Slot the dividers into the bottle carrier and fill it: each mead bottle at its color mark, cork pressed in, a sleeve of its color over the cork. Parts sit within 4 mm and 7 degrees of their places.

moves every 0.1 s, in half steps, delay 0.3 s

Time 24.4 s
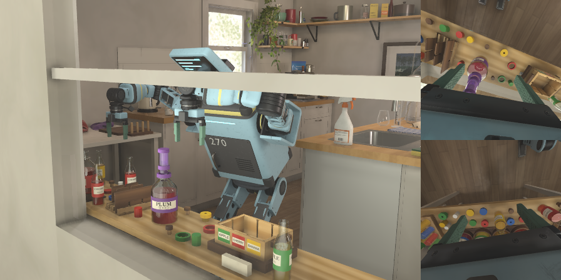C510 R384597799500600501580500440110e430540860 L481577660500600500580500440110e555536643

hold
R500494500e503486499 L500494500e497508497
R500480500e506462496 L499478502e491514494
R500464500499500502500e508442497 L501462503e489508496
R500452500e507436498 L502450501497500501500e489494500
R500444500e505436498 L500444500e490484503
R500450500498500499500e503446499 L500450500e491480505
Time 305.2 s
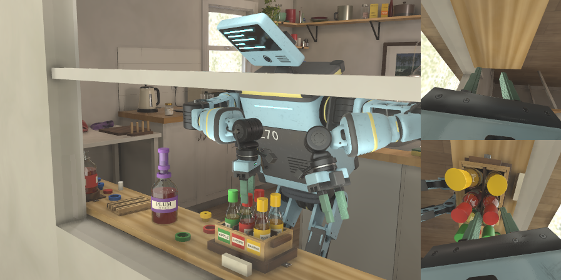C510 R528606574500600500458500409042e488548640 L584603523520591465587500550042e649540543

R499418502
R500420500502500501500
R500434500e507458498
R500450500
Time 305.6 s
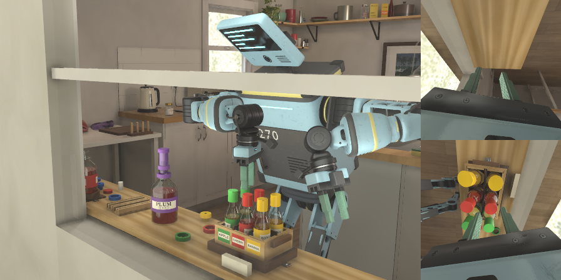C510 R528593574500600499458499409042e488543640 L584603523520591465587500550042e649540543

R500466500
R500484500
R500496500
hold
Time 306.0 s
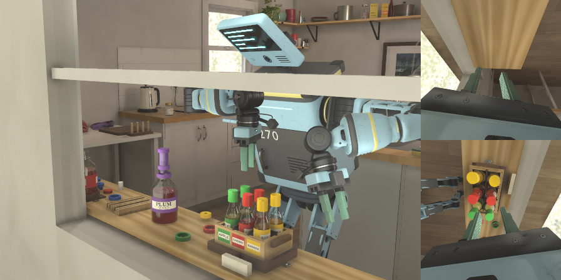C510 R528580574500600500458500409042e489534639 L584603523520591465587500550042e649540543

hold
hold
hold
hold
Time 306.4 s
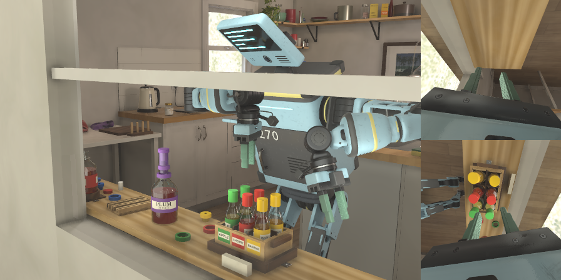C510 R528579574500600500458500409042e489533639 L584603523520591465587500550042e649540543

hold
hold
hold
hold
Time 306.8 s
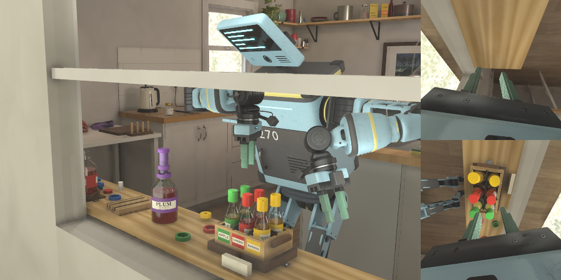C510 R528579574500600500458500409042e489533639 L584603523520591465587500550042e649540543

done
